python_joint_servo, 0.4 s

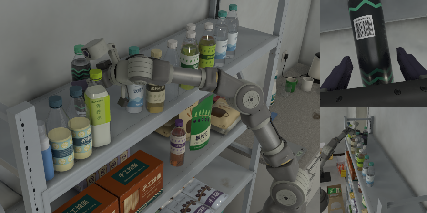R joints -12 27 43 57 -66 53 52, 639 325 1888, 91 13 -40, -14 99 0, 87. Torso joints 578. Camera -264 1122 2520, 52 -68 -52, -79 -62 3
arm.servo_j([-0.211, 0.479, 0.754, 0.993, -1.159, 0.916, 0.911])
arm.gripper.move(0.087)
torso.move(0.578)

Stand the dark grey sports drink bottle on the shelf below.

arm.servo_j([-0.256, 0.563, 0.741, 0.859, -1.173, 0.929, 0.848])
